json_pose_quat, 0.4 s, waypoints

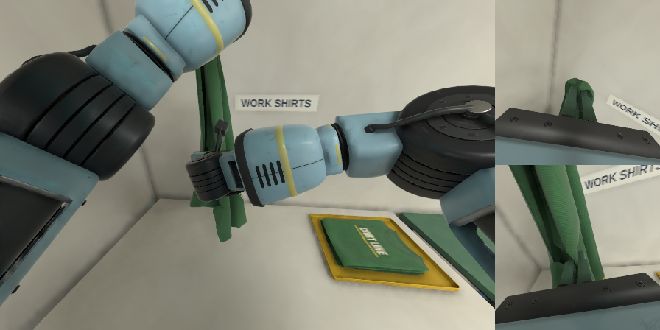R 567 111 502, 98 13 -17, 13 -99 1, 4. L 608 139 834, 82 57 -8, 57 -82 0, 6. Base. Head 3 24. Camera 106 5 676, 91 5 -41, 5 -100 0
{"right": {"position": [0.567, 0.111, 0.502], "rotation": [0.040, -0.764, -0.052, -0.642], "gripper": 0.004}, "left": {"position": [0.608, 0.139, 0.834], "rotation": [0.203, -0.702, -0.219, -0.646], "gripper": 0.006}, "base": [0.000, 0.000, 0.000], "head": [0.052, 0.420]}

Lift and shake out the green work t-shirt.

{"right": {"position": [0.566, 0.105, 0.504], "gripper": 0.000}, "left": {"position": [0.608, 0.141, 0.834], "rotation": [0.197, -0.701, -0.213, -0.651], "gripper": 0.007}}
